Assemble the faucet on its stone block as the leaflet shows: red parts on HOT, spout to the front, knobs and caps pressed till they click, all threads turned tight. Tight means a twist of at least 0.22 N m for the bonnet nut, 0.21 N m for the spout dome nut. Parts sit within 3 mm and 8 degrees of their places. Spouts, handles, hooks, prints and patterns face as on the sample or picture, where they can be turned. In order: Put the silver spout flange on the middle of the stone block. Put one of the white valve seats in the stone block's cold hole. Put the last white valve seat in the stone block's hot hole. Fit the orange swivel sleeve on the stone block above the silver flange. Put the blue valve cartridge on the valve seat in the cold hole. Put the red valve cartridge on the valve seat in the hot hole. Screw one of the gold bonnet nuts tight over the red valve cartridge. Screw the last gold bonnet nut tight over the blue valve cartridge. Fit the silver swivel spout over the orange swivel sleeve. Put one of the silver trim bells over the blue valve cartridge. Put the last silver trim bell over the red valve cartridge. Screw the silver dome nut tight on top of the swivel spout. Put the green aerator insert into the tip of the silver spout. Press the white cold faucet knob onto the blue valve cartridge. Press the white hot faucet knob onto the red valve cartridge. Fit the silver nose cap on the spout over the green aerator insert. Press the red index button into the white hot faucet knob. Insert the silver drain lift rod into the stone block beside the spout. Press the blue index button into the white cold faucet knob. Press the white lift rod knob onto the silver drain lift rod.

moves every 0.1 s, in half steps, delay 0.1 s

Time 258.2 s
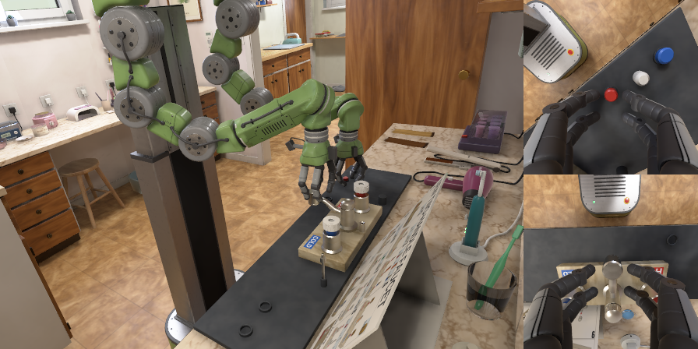C525 R524616455500600500557500582044t519471647i518531647m482528646r482472646e450574464 L559643520500600500597500526032t518524646i518476646m482476647r482524646e486575545

Ri500499500 L498502501t500489500i500511500m500512500r500489500
Lt500498500i500502500m500502499r500498500
Lt500496498i500507497m500507497r500494497
Lt500490495i500516493m500514493r500486494
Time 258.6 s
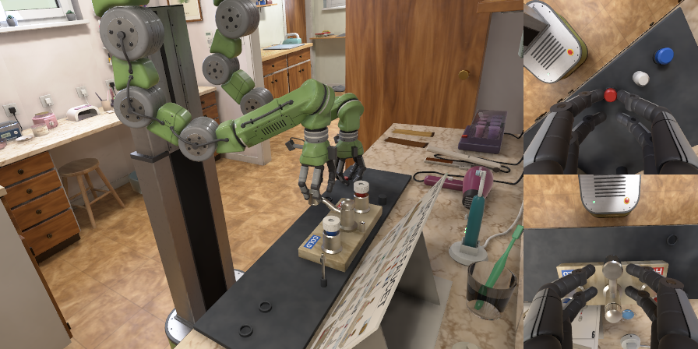C525 R524616455500600500557500582043t519471647i518530647m482529646r482471647e450574464 L559643520500600500597500526016t518516647i518483647m482486647r482515646e486575545

Lt500485493i500522489m500521490r500480490
Li500521491m500515493r500485493
Lt500485494i500521491m500512495r500488495
hold
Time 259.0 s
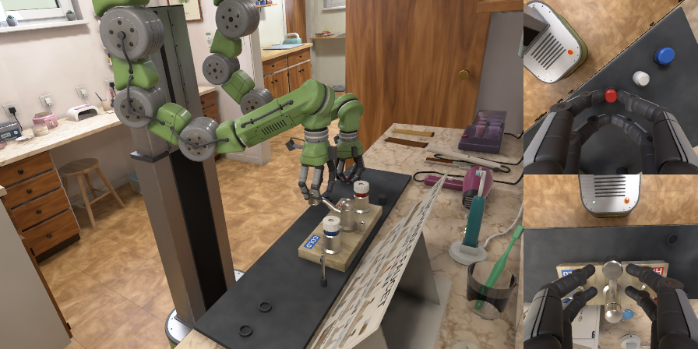C525 R524616455500600500557500582043t519471647i518530647m482529646r482471647e450574464 L559643520500600500597500526013t518514645i518485645m482495642r482507642e486575545

hold
R498488501 L497488499r500488494
R498474497 L498472497
R496456481 L498450485
R495448459 L497436470
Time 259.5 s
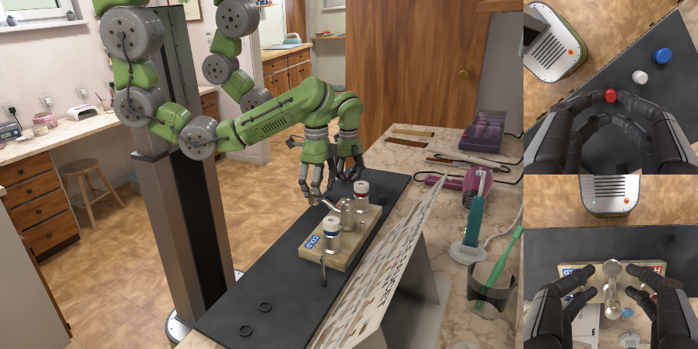C525 R524614455500600499557500582043t519471647i518530647m482529646r482471647e451573464 L559641519500600500597500526013t518514646i518485646m482496643r482507643e486575545

R494464430e506464478 L496436445e509490495
R493490407 L495444422
R492506397 L495452411
R492510394 L496454408
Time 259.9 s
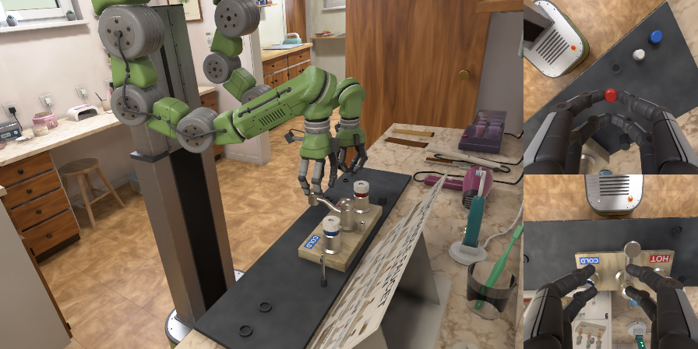C525 R524607442500600500557500582043t519471647i518530647m482529646r482471647e452567460 L559628509501600500597499526013t518514646i518485646m482496643r482507643e489572543

R492508394 L494454409
R492508397 L495452411
R491506399 L493452412
R492510401 L493454412
